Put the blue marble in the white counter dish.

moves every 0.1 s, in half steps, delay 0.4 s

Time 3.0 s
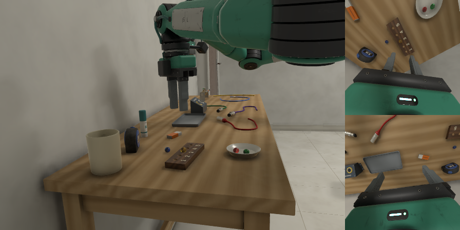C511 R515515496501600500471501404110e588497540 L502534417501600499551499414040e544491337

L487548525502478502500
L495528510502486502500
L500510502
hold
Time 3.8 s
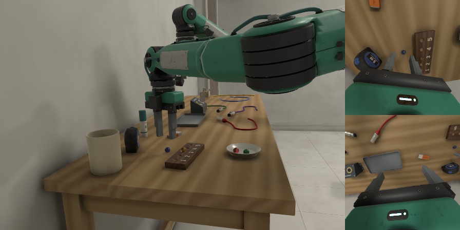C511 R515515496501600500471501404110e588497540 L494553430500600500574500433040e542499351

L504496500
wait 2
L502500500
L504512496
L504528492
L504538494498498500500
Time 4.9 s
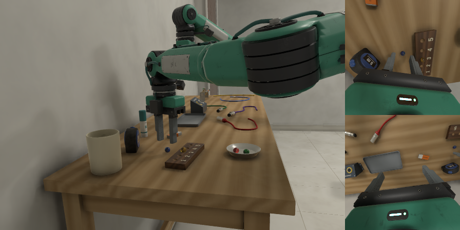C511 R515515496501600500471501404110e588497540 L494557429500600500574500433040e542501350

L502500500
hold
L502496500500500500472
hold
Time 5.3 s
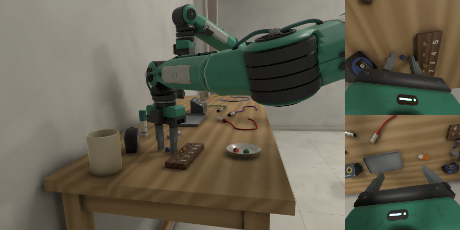C511 R515515496501600500471501404110e588497540 L494563429500600500574500433040e543504350

hold
L502498500
hold
hold
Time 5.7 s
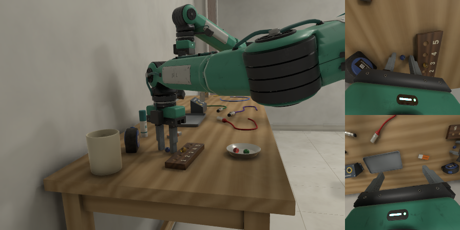C511 R515515496501600500471501404110e588497540 L494563429500600500574500433025e543504350

L506476500
L512452497
L530438494e497472482
L552440491500498500500
L569448488
L581462486
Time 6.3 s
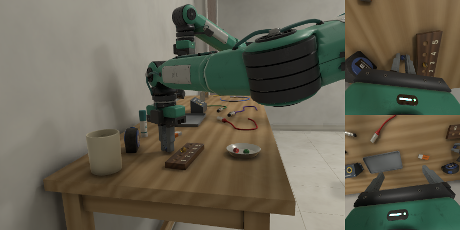C511 R515515496501600500471501404110e588497540 L495560429500600500574500433015e543502349

L587476485
L591486485500498498500e512500463
L591494485
L591500485500498500500
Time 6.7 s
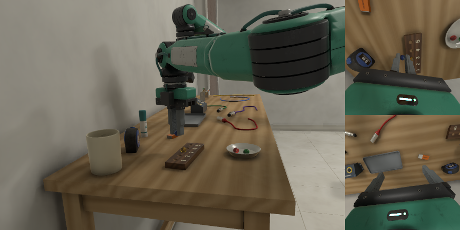C511 R515515496501600500471500404110e588497540 L506548427499600500575500434015e544499341

L591510485
L589516485500498498500
L579522486
L567526488
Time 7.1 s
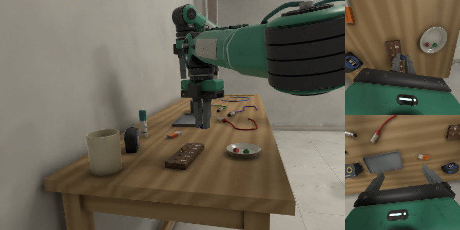C511 R515515496501600500471500404110e588497540 L522546424499600500575500434015e546499335

L552526491e507512490
L534522494
L518512499
hold
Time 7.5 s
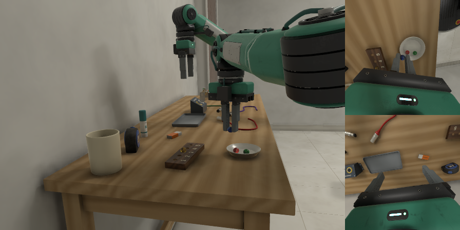C511 R515515496501600500471501404110e588497540 L542549420500600500576500435015e550503329

hold
hold
L502512500
L502526500
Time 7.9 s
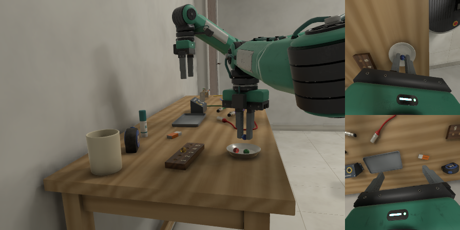C511 R515515496501600500471501404110e588497540 L548553419500600500576500435015e550504328

L502534500
L500532500502498502500
L502522500
L502512500500500500500
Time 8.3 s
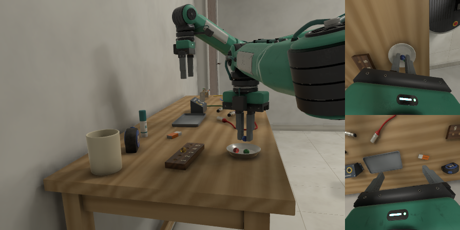C511 R515515496501600500471501404110e588497540 L548555419500600500576500435015e551505328

hold
hold
hold
L502498500
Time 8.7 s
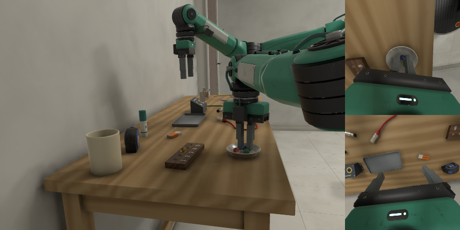C511 R515515496501600500471501404110e588497540 L548562419500600501577500436015e552508327

hold
hold
hold
L502498502500500500509
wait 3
L502494500
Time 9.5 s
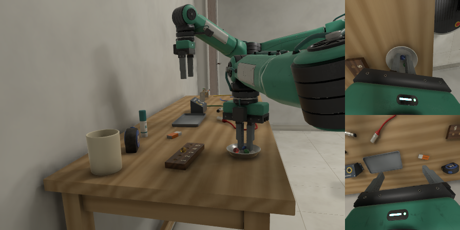C511 R515515496501600500471501404110e588497540 L548562419500600500577500436015e552508327

L502486500
L502470500
L502448500
L502430500500500502512
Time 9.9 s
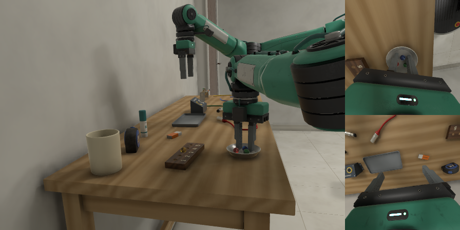C511 R515515496501600500471501404110e588497540 L548561419500600500577500436024e552508327

L502418500
L502414502500500500526
L502420502e487458511
L502436500500500498530
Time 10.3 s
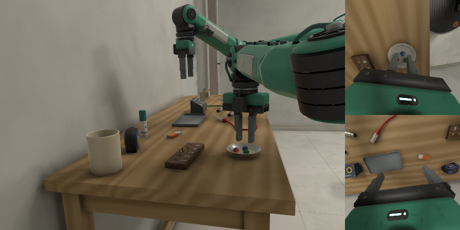C511 R515515496501600500471501404110e588497540 L548551419500600500577501436024e550504327

L502454500
L502474500
L502488502
hold
